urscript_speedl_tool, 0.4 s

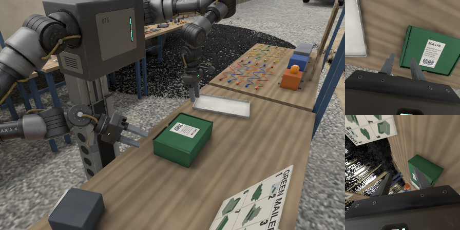R -102 494 610, 89 46 4, -46 85 27, 60. L 116 502 938, 15 98 -8, -48 0 -88, 42. Base. Camera 1483, 1 54 84, 100 -2 0

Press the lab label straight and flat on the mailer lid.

speedl(in_tool([0.000, 0.000, 0.000, 0.00, 0.00, 0.00]), a=5) # right
rq_move(116) # right
speedl(in_tool([-0.051, 0.206, 0.071, 0.01, 0.00, 0.00]), a=5) # left
rq_move(181) # left
set_base([0.000, 0.000, 0.000])
